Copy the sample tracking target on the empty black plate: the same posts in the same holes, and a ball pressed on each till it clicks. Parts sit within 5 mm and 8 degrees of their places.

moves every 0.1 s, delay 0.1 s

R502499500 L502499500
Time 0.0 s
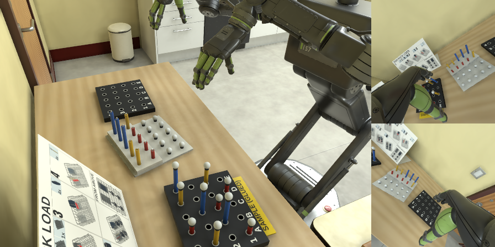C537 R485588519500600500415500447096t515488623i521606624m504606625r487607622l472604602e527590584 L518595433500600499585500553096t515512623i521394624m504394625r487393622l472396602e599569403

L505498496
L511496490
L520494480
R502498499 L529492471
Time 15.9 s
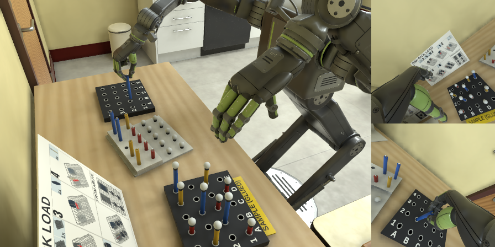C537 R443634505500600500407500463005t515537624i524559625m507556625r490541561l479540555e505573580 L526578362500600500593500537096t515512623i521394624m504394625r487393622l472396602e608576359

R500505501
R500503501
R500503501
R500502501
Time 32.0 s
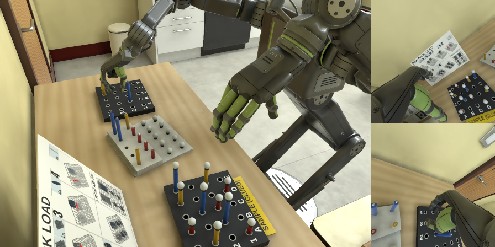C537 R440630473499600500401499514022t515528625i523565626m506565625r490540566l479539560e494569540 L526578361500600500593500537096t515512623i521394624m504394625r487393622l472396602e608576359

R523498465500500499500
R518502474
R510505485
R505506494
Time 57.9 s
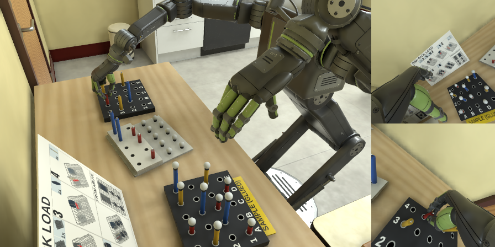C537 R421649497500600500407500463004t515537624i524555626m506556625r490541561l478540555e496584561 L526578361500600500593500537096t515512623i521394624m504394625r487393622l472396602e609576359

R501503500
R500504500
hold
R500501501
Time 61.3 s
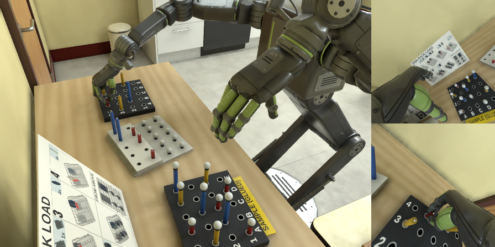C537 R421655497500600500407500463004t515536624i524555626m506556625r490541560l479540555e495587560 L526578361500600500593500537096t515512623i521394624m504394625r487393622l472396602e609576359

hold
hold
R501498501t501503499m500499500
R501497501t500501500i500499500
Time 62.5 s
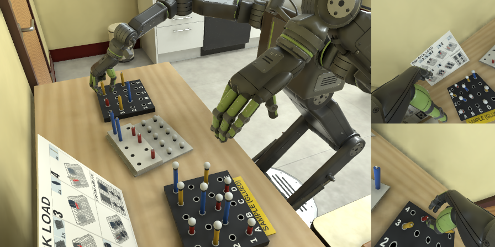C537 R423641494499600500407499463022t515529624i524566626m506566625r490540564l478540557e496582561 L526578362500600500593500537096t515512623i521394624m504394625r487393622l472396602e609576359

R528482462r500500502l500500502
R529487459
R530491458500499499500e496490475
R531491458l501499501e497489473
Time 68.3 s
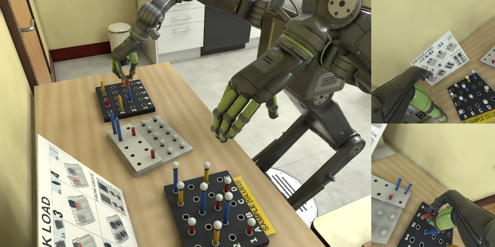C537 R445622492500600500408500462005t515536624i523555625m507558625r490541561l478540555e502570573 L526578362500600500593500537096t515512623i521394624m504394625r487393622l472396602e608576359

R487495544
R489508538
R492522532e508509516
R494536524t499503499m499497499r500501499
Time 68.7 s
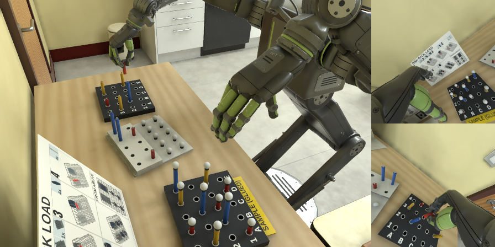C537 R440623509500600500408500462005t515536624i523555625m507558625r490541561l478540555e507573583 L526578362500600500593500537096t515512623i521394624m504394625r487393622l472396602e608576359

R496545516
R499546510
R501540505
R501528502
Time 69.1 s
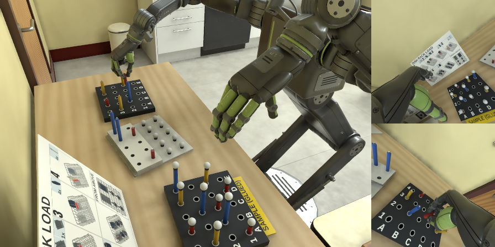C537 R438640515501600500408501462005t514536624i523554625m506558625r490541560l478540555e507578585 L526578362500600500593500537096t515512623i521394624m504394625r487393622l472396602e609575359

R502517501
R501509501
R501505500
R501501500500500501500
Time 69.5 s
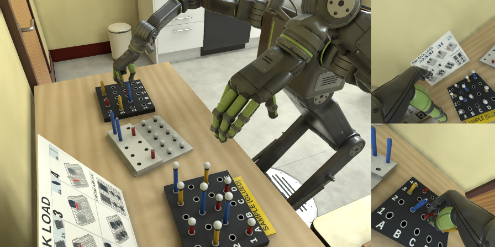C537 R438649516501600500408500462005t514536624i523554625m506558625r490541560l478540555e507582584 L526578362500600500593500537096t515512623i521394624m504394625r487393622l472396602e609575359

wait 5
R501499500
hold
hold
R501500500
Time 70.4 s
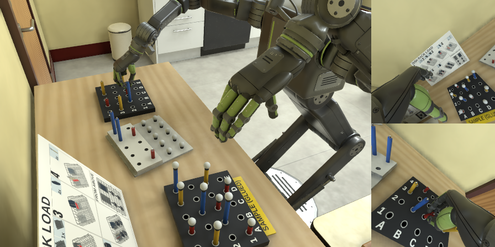C537 R438650516500600500408500462005t514536624i523554625m506558625r490541560l478540555e507582584 L526578362500600500593500537096t515512623i521394624m504394625r487393622l472396602e609575359

R501502500
R501504500
R501503501
R500502501
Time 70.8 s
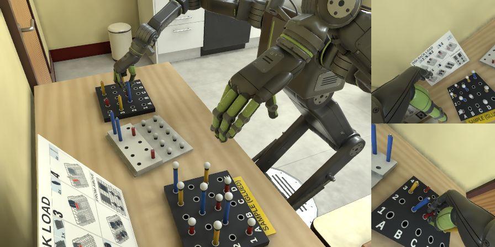C537 R438651516500600500408500462005t514536624i523554625m506558625r490541560l478540555e506583584 L526578362500600500593500537096t515512623i521394624m504394625r487393622l472396602e609575359

R499501501
R500502501
R501502500
R501503500
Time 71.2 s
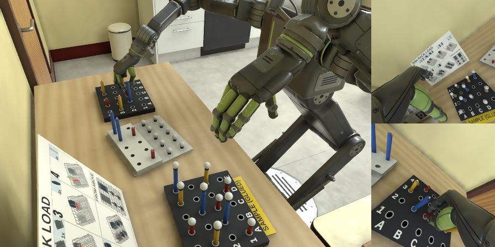C537 R438652516500600500408500462005t514536624i523554625m506558625r490541560l478540555e506583584 L526578362500600500593500537096t515512623i521394624m504394625r487393622l472396602e609575359

R501503500
R502504500
R502503500
R501502500
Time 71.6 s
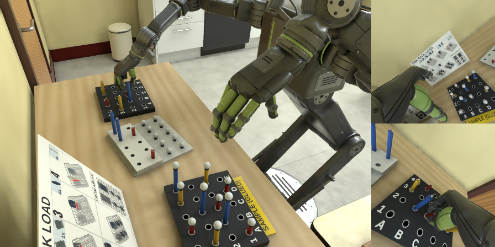C537 R438654516500600500408500462005t514536624i523554625m506558625r490541560l478540555e506584583 L526578362500600500593500537096t515512623i521394624m504394625r487393622l472396602e609575359

hold
hold
R501499500
hold
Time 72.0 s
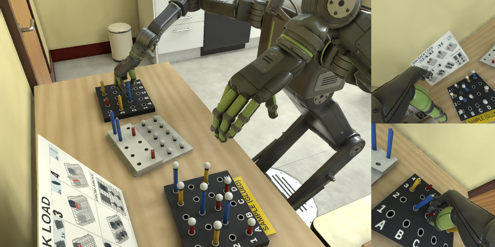C537 R438655516500600500408500462005t514536624i523554625m506558625r490541560l478540555e506584583 L526578362500600500593500537096t515512623i521394624m504394625r487393622l472396602e609575359

Rt500502500i500499500m500499499
R501498501t500501500i500499500m500499500
R501497501t500498500i500502500m500502500
Rt500496500i500504500m500504500
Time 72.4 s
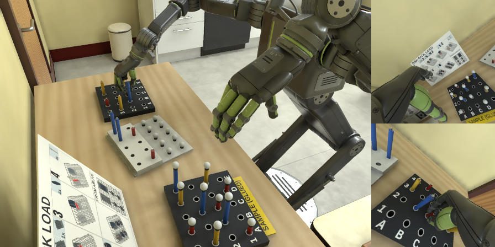C537 R438654516500600500408500462006t514535625i523554626m506558626r490541560l478540555e506584583 L526578362500600500593500537096t515512623i521394624m504394625r487393622l472396602e609575359

R501494500t500492500i501511501m500508500r500500501l500500501
R501486500t500494500i500510500r500500502l500500502
R501474499t501496500m500504500e501487500
R501460497r500500502l500500502e502483501
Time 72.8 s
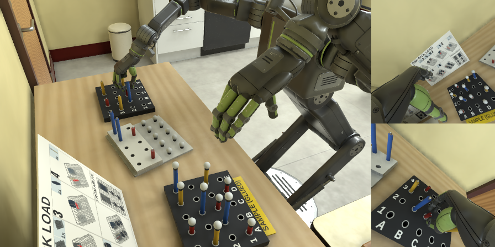C537 R438649515500600500407500462022t514529624i524565626m506566626r490541562l478540556e507581584 L526578362500600500593500537096t515512623i521394624m504394625r487393622l472396602e608576359

R503452492r500500502l500500502
R507454484
R511464474m501500500r500500502
R514475463l501500501
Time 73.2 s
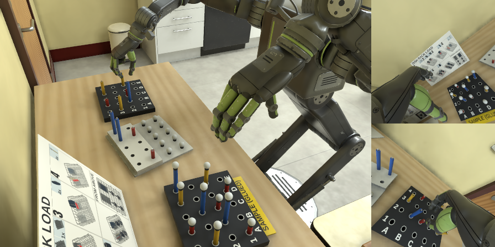C537 R441631509499600500408499462022t515528624i523566625m506566625r490541564l478540558e506575582 L526578362500600500593500537096t515512623i521394624m504394625r487393622l472396602e608575359

R516488456r500499501
R519499451r500499501e484492467
R520506450l500499501e484493463
R520508450
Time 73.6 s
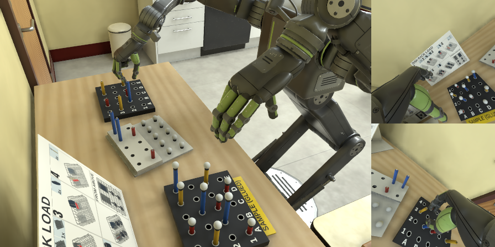C537 R448629488500600500407500462022t515528624i523566625m507566625r490540566l479540559e500571569 L526578361500600500593500537096t515512623i521394624m504394625r487393622l472396602e608576359

R520509451
R519510451
R519510450
R519510450
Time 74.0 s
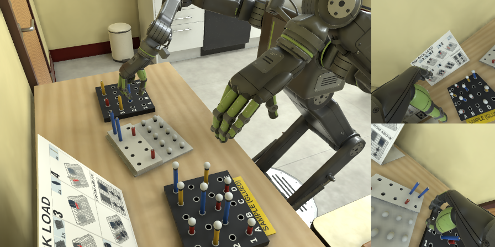C537 R455633469499600500407500462022t515528624i523566625m507566625r490540566l478539560e496571556 L526578361500600500593500537096t515512623i521394624m504394625r487393622l472396602e608575359

R520510451
R520510452
R519510451e502505450
R519511451e506505449
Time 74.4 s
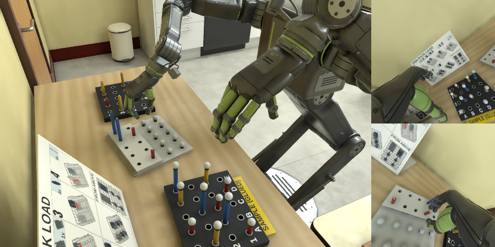C537 R463638447499600500407500462022t515528624i523566625m507566625r490540566l478539560e493574535 L526578361500600500593500537096t515512623i521394624m504394625r487393622l472396602e608575359

R519512453e508510452
R517513458e510512455
R513513466499500500500e510512463
R509512479e507512477
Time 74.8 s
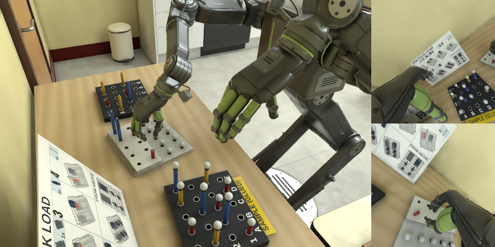C537 R471644426500600500407500462022t515528624i523566625m507566625r490540566l478539560e498578511 L526578361500600500593500537096t515512623i521394624m504394625r487393622l472396602e608576359

R505509491
R502506498
R501503501500500500500
R500500501
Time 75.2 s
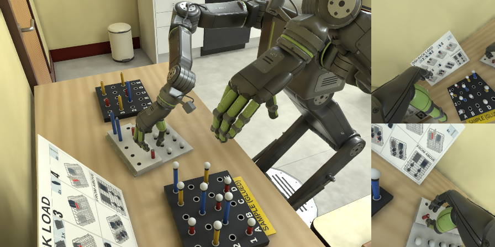C537 R473648423500600500407500462022t515528624i523566625m507566625r490540566l478539560e499581508 L526578362500600500593500537096t515512623i521394624m504394625r487393622l472396602e608575359

R500499501
hold
hold
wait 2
R500499502
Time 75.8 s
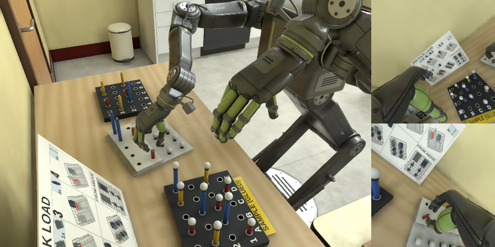C537 R472648423500600500407500462022t515528624i523566625m507566625r490540566l478539560e499581508 L526578361500600500593500537096t515512623i521394624m504394625r487393622l472396602e608575359

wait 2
R501498502
hold
Rt500504500i500497500m500496500
R501503502t500505500i500495500m500495500
R502508502t500505500m500495500
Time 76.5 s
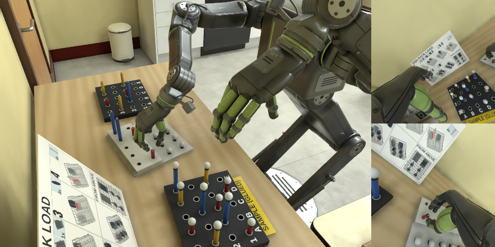C537 R472648423500600500407500462017t515531625i523563625m507563625r490540566l478539560e499581508 L526578361500600500593500537096t515512623i521394624m504394625r487393622l472396602e608575359

R502511502t500505500i500495500m500494500
R501511501t500505500i500495500m500495500
R501509501t500505500i500495500m500494500
R501506501t500505500i500495500m500494500
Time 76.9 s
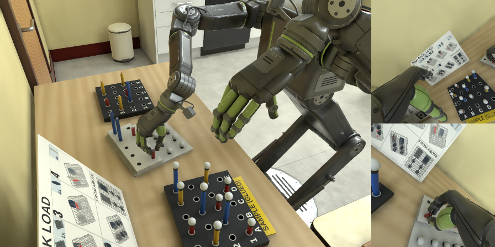C537 R473653424500600500407500462006t515536625i524558626m507557626r490540566l478539560e499584508 L526578361500600500593500537096t515512623i521394624m504394625r487393622l472396602e608575359

R501503501t500502499i500499499m500499499
Rt500505498i500498499m499499499r500500498l501500498
Rr500500497
Rl501500497
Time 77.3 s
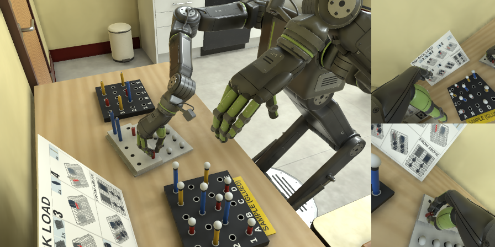C537 R473654424500600500407500462005t515537624i524557625m506556625r490540564l479539558e499584508 L526578361500600500593500537096t515512623i521394624m504394625r487393622l472396602e608575359

R500493501m500499499r500500497
R500484502
R499474506t501503499i499497499r500501498l500501498
R498470513500501500500
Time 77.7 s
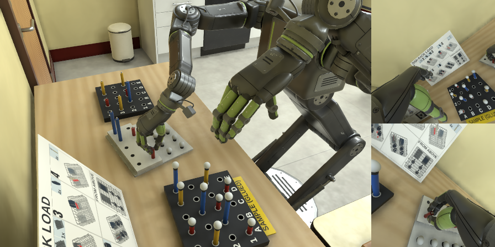C537 R473650424500600500407500462004t515537624i524557626m506556625r490540562l479539556e499583508 L526578361500600500593500537096t515512623i521394624m504394625r487393622l472396602e608575359

R495474526500502500500
R492482538500502500500
R491491546500503500500
R490497550500504500500
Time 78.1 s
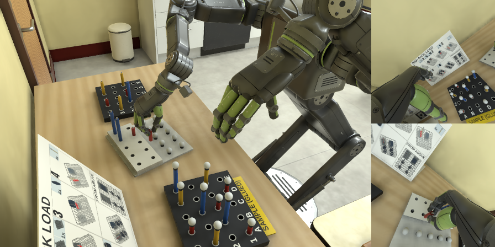C537 R470641436499600500406499465005t515537624i524557626m506556625r490541561l479540555e496576518 L526578361500600500593500537096t515512623i521394624m504394625r487393622l472396602e608575359

R490500551500504499500
R490501551500503499500
R490502551500503500500
R490502551501504500500
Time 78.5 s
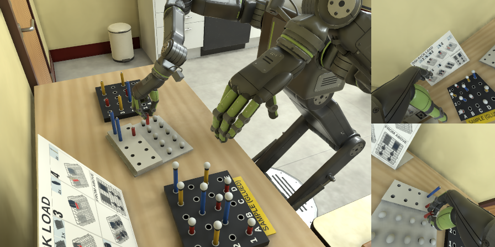C537 R465641457500600499405500470005t515537624i524557626m506556625r490541561l479540555e493574538 L526578361500600500593500537096t515512623i521394624m504394625r487393622l472396602e608575359

R491503551501504500500
R490502551500504500500
R490503551500503500500
R490504551500503500500e513501541
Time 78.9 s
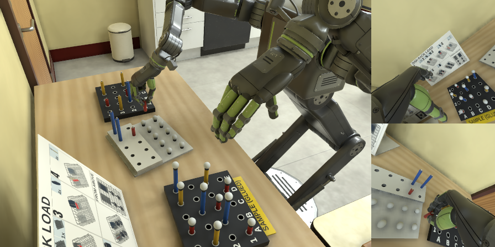C537 R460643482499600500403499476005t515537624i524557626m506556625r490541561l479540555e497575562 L526578361500600500593500537096t515512623i521394624m504394625r487393622l472396602e609576359

R491506546
R493507539501502500500
R496509526
R498510513
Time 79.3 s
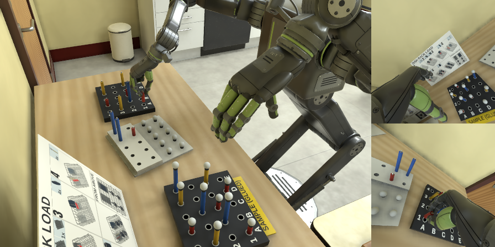C537 R457647498499600500402500478005t515537624i524557626m506556625r490541561l479540555e502577575 L526578362500600500593500537096t515512623i521394624m504394625r487393622l472396602e608576359

R500508504
R500505501500501500500
hold
hold
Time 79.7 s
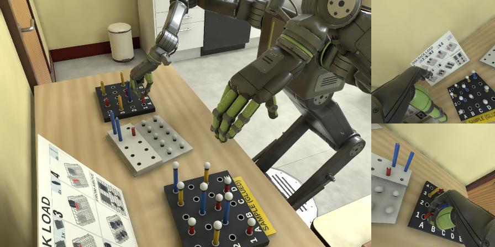C537 R457649499500600500402500479005t515537624i524557626m506556625r490541561l479540555e502578575 L526578361500600500593500537096t515512623i521394624m504394625r487393622l472396602e608576359

hold
hold
hold
R501499500
hold
R501499500
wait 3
R502500500
R503501499
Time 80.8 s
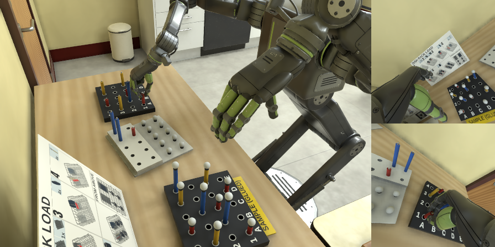C537 R457649498500600500402500479005t515537624i524557626m506556625r490541561l479540555e501578575 L526578362500600500593500537096t515512623i521394624m504394625r487393622l472396602e608576359

R502502500
R500502501
R500502502
R500502502
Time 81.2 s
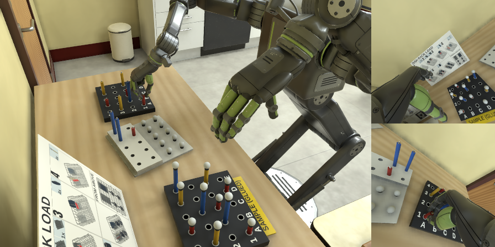C537 R457650498500600500402500479005t515537624i524557626m506556625r490541561l479540555e501579574 L526578361500600500593500537096t515512623i521394624m504394625r487393622l472396602e608576359

R500502501
R500502501
R501503501
R501504501
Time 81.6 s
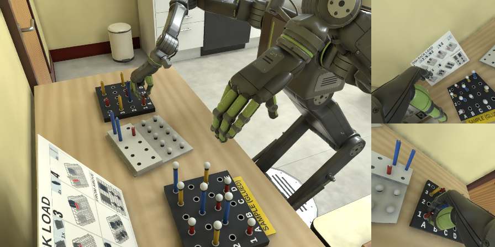C537 R457652499500600500402500479005t515537624i524557626m506556625r490541561l479540555e501580574 L526578361500600500593500537096t515512623i521394624m504394625r487393622l472396602e608576359

R501504501
R501503501
hold
hold
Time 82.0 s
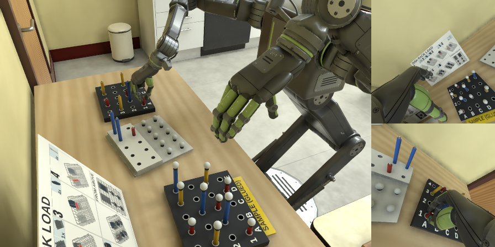C537 R457654499500600500402500479005t515537624i524557626m506556625r490541561l479540555e501580574 L526578362500600500593500537096t515512623i521394624m504394625r487393622l472396602e608576359

hold
Rt500502499i499498499m500499500
Rt500501500i500499500m500499500
R501498501t500498500i500502500m500502500
R501496500t500496500i500504500m500504500
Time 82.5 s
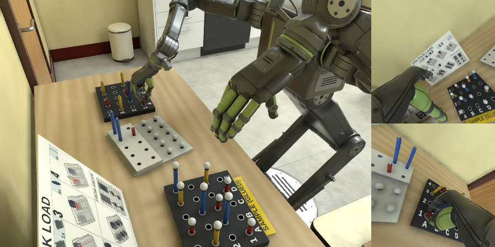C537 R457654499500600500402500479006t515536624i524558626m506556625r490541561l479540555e501580574 L526578362500600500593500537096t515512623i521394624m504394625r487393622l472396602e608576359

R500489500t500492500i500508500m500509500r500500501l500500501
R500481499i500507500m500508500r500500502l500500502
R499476495
R497476487500502500500i500501500r500500502l500500502
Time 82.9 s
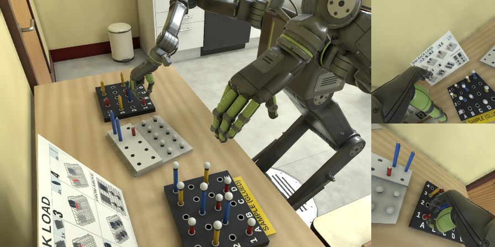C537 R457647498500600500402500479021t515529624i524565625m506565625r491541562l479540557e501578574 L526578362500600500593500537096t515512623i521394624m504394625r487393622l472396602e608576359

R493478472500505500500r499500502l500500502e489486471
R490481460500507500500
R489483454500509500500r500500502
R489485452500510500500l500499501
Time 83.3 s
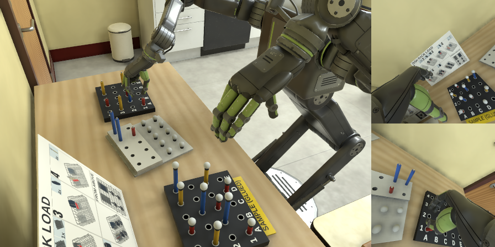C537 R453639482500600500401500489022t515528624i524565626m506565625r490541564l478540558e496573558 L526578361500600500593500537096t515512623i521394624m504394625r487393622l472396602e608576359

R489485452500510500500
R489485453500510500500r500499501
R488485453500510501500
R488486453500509501500
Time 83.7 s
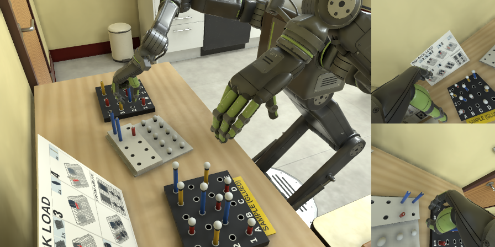C537 R448633461500600500400500504022t515528624i524565626m506565625r490540566l478539559e494572534 L526578361500600500593500537096t515512623i521394624m504394625r487393622l472396602e608576359

R490490457500508501500
R491494464500506501500
R494500477499503501500
R497505490499502501500
